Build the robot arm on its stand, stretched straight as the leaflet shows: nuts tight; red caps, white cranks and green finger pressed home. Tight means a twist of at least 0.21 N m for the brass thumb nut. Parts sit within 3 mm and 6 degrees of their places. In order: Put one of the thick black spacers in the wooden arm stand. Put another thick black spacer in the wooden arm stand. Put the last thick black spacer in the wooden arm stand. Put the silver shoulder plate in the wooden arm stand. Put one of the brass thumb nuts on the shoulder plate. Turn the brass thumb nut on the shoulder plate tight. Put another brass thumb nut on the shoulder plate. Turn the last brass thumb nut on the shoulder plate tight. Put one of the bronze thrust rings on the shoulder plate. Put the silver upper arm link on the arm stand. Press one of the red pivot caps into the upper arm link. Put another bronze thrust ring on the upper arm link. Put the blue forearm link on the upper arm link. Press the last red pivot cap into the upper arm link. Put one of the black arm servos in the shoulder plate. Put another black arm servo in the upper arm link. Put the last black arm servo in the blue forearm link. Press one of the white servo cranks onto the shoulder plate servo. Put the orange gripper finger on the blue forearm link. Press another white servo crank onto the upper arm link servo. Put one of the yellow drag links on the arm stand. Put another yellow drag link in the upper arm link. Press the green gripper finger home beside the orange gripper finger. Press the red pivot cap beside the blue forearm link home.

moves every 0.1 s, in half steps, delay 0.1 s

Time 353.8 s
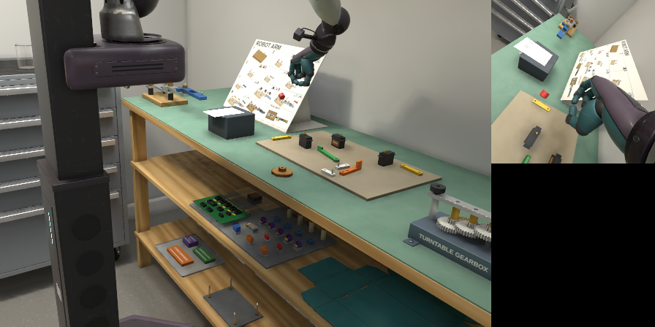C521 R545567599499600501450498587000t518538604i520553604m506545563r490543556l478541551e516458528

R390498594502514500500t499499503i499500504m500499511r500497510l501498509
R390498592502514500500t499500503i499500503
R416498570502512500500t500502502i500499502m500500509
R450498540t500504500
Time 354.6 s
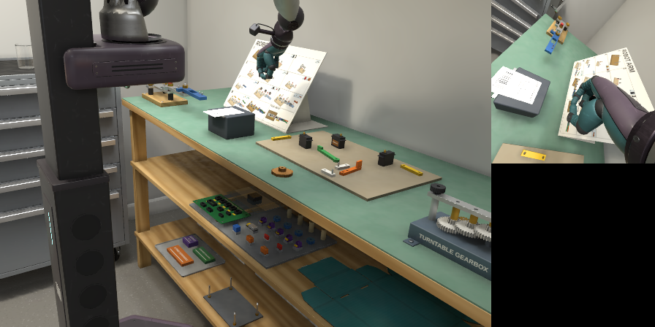C521 R521567620499600502460497592000t517540606i519552608m506544574r490540565l479539559e509453538

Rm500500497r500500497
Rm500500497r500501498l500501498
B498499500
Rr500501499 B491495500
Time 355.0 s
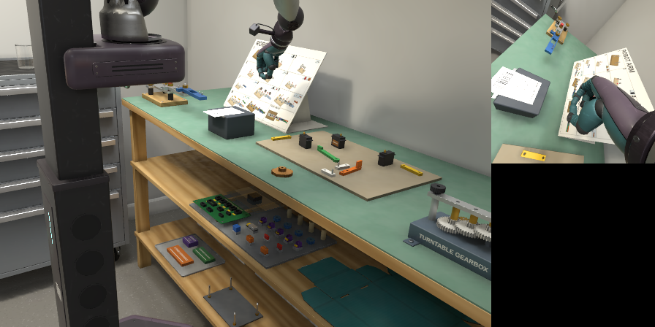C521 R521567620499600503460497592000t517540606i519551607m506544569r490541561l479540556e509453538

R500498496 B481489500
B471483500
B462477499
B455473499
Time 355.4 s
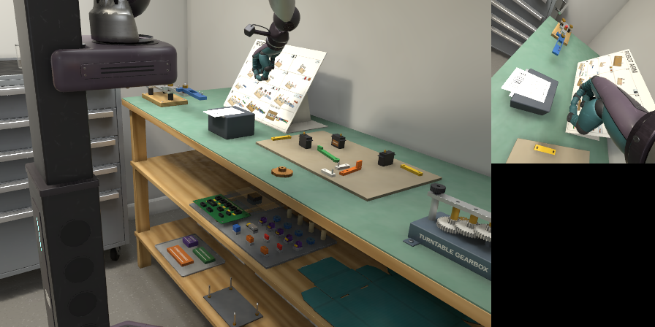C521 R516567610499600502460497592000t517540606i519551607m506544568r490541561l478540555e506453530

B450470500
B446468500
B443467499
B443467499
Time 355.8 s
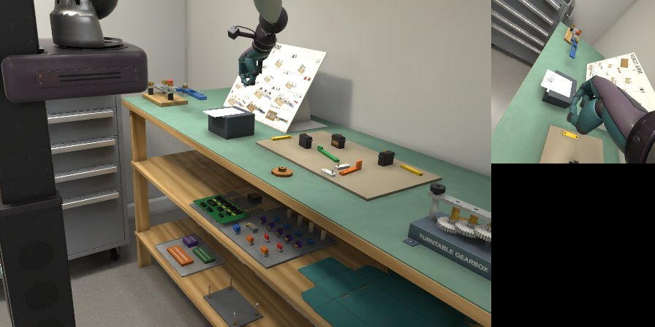C521 R505567587499600503461497592000t517540606i519551607m506544568r490541561l478540555e495453508

B445467500
Rt500501499 B448469500
Ri500499499 B453472499
B459476499
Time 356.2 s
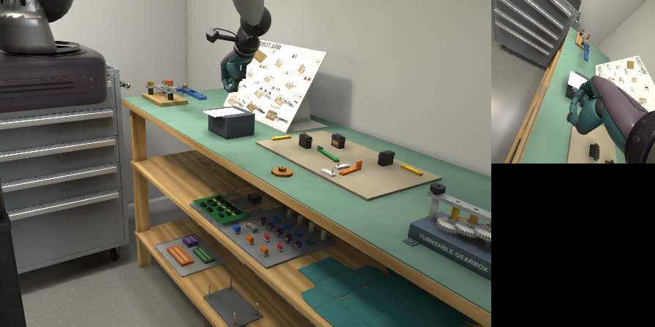C521 R493567562499600503461497592000t517540606i519551607m506544568r490541561l478540555e483454483

B467481500
B476486500
B486492500
hold
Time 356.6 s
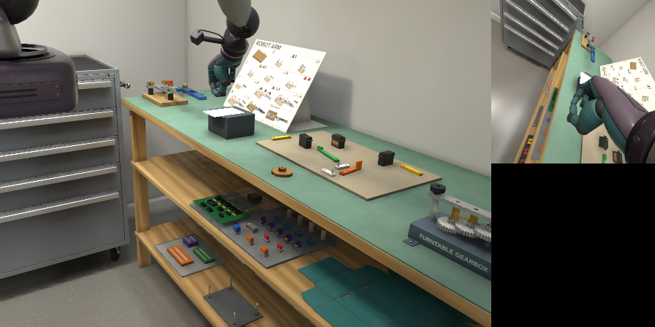C521 R487567548499600503461497592000t517540606i519552607m506544568r490541561l478540555e475454468

hold
B500500500
hold
hold
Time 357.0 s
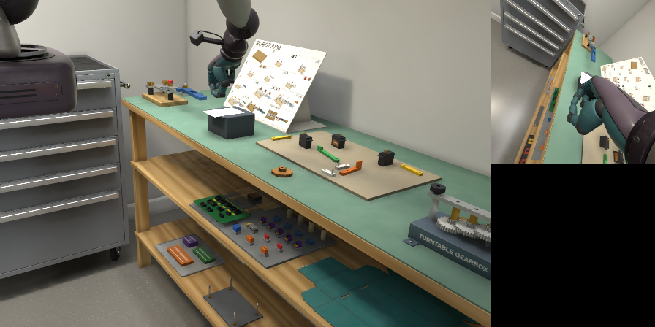C521 R487567548499600502461497592000t517540606i519552607m506544568r490541561l478540555e474454467

R491498475500496500500t500500499i500501500m500500501
R484502450500490500500t500493502i499509501m500500502r500500502l500500501
R472506415500484500500t500488501i498515501r500499505l500500502
R463506390500480498500t500487502i498515500m500500502
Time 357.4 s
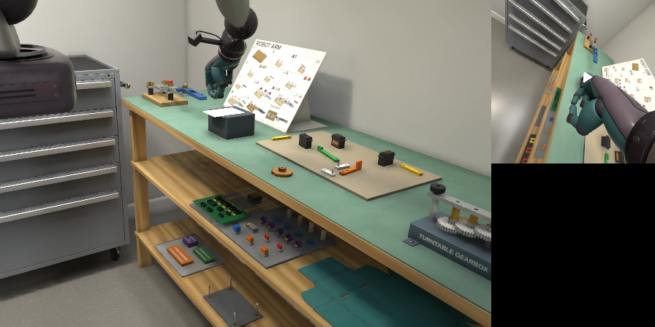C521 R485567544499600502458497591000t517536607i519557608m506544570r490541562l478540556e475453464

R457508374500476498500m500500502l500500502
R454508368500474500500t500497499i500503499m500500504
R452514369500474500500
R452522371500472500500t500500499l500499501
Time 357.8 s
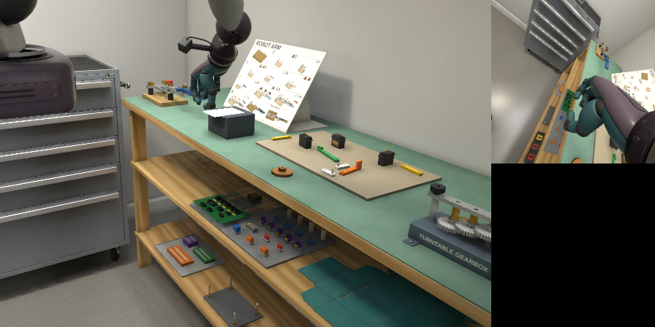C521 R478569524500600502447498584015t517526607i517568607m506544573r490540566l478540558e476449452

R451536375498472500500e507500441
R451548379498470500500e512512452
R451564389498470500500l501499501
R452580399498472500500
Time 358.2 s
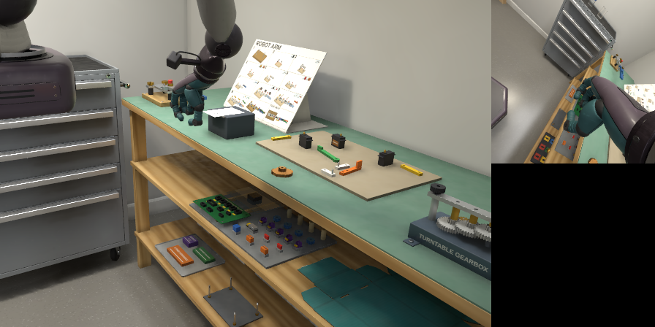C521 R471575504500600502434498575015t517526607i517568607m506544574r490540566l478539559e477449441

R453594411498472500500
R457606423500472500500
R458614434500474500500
R461620444500474500500
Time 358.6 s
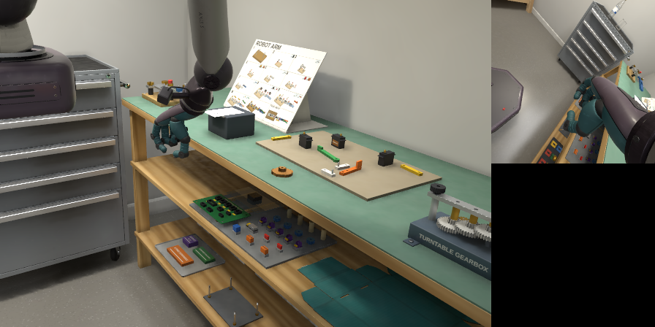C521 R463591490499600502423498564015t517526607i517568607m506544574r490540566l479539560e483458436

R460622450498476498500e542606517
R460624452498476498500e537610520
R450618450498478498500e530608517
R441612445500480498500e523608507
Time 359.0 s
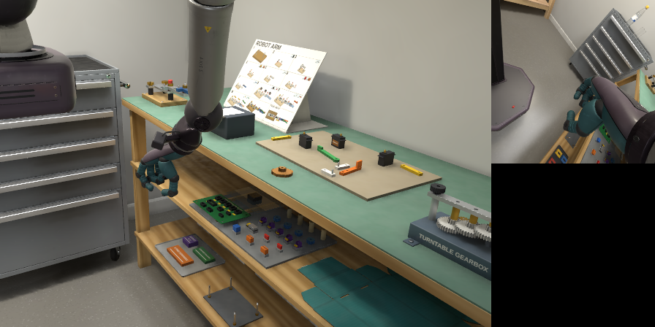C521 R457611482499600501415499552015t517526607i517568607m506544574r490540566l479539560e491476437

R426598438500484498500e517600492
R414582434500488500500
R401562431498492500500
R393546428
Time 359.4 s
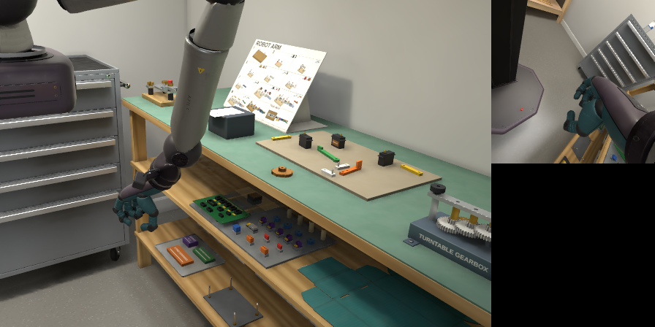C521 R445627472500600501411499545015t517526607i517568607m506544574r490540566l479539560e494493436

R398532436
R413522446
R439514463
R465508480
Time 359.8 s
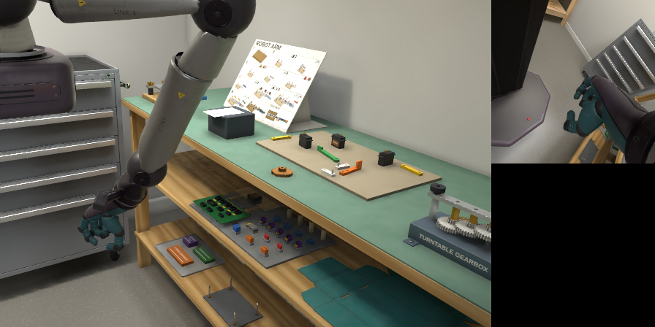C521 R430632461500600500410500544015t517526607i517568607m506544574r490540566l479539560e494504429

hold
hold
hold
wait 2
Re499502490
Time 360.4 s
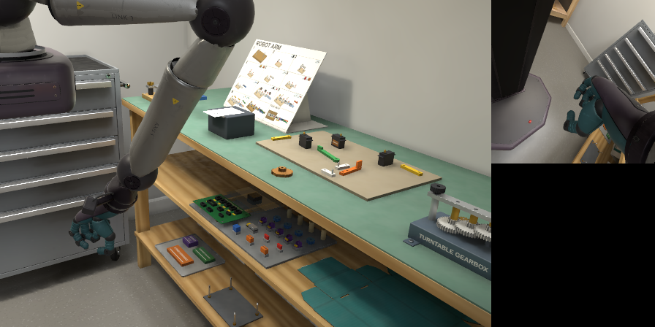C521 R427633460500600500410500544015t517526607i517568607m506544574r490540566l479539560e494507427

R500500498
hold
hold
hold
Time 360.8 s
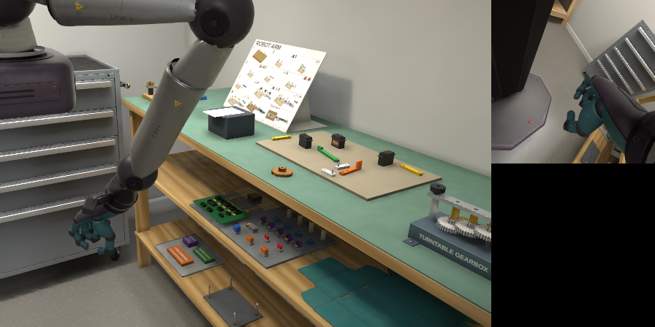C521 R427633460500600500410500543015t517526607i517568607m506544574r490540566l479539560e494507426

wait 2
R500502498
R500506498e500506502
R498514498
R498522500e500522504
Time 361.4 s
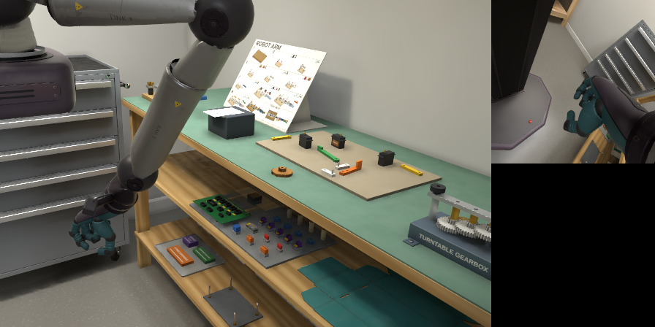C521 R427634460500600500410500544015t517526607i517568607m506544574r490540566l479539560e494508426

R498530500e500532502
R498540500e500542500
R498548498e502548500
R500554498e500556500
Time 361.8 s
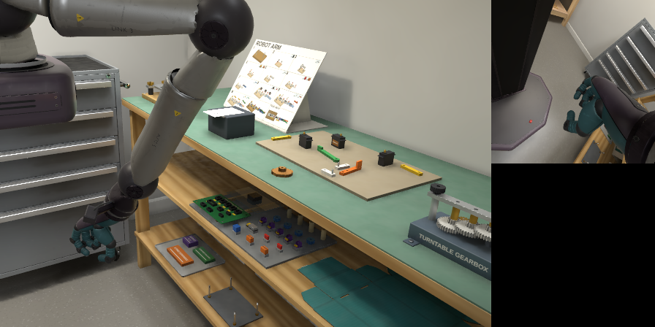C521 R427638460500600500410500544015t517526607i517568607m506544574r490540566l479539560e494512426

R500562498e500562500
R500570500e500570500
R498574500e498576502
R498568500e500568500
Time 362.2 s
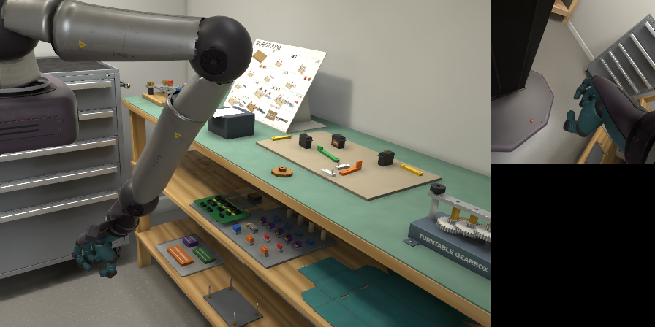C521 R427648460500600500410500544015t517526607i517568607m506544574r490540566l479539560e494522426

R498564498e500564500
R498558498e500560500
R498558498e500558500
R498554500e500554500
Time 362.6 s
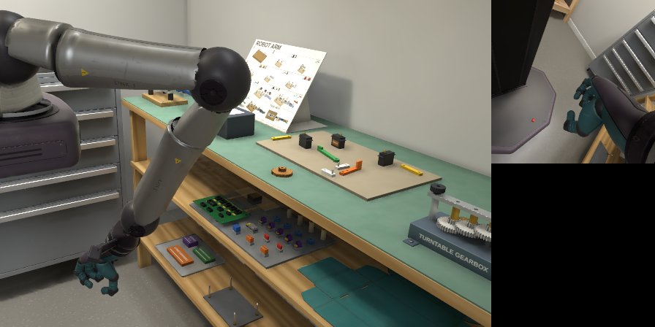C521 R427659460500600500410500544015t517526607i517568607m506544574r490540566l479539560e494533426

R498548500e500550500
R500550500e500552500
R500554498e500554500
R500552498e500552500
